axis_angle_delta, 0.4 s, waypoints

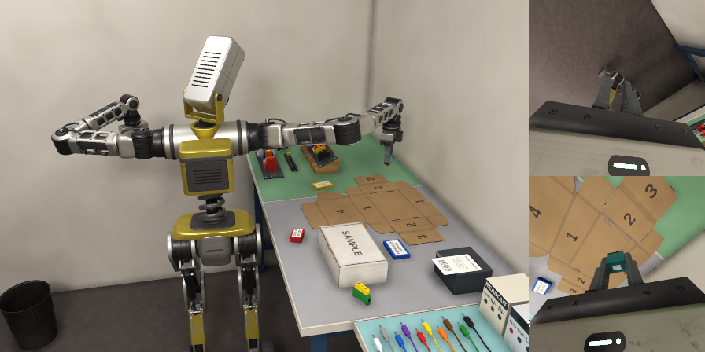R 80 -691 165, 1 0 -100, 84 -55 1, 27. L 308 304 175, 0 0 -100, 55 -84 0, 21. Base. Camera -1500 -81 896, 90 -7 -44, -10 -99 -4

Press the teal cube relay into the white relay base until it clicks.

right position: 0.2 0.0 0.0; rotation: 0.40 0.85 -0.35 0.9; gripper: 0.0
left position: 0.1 0.0 0.0; rotation: -0.03 1.00 -0.07 0.2
base: 9.1 0.2 2.7
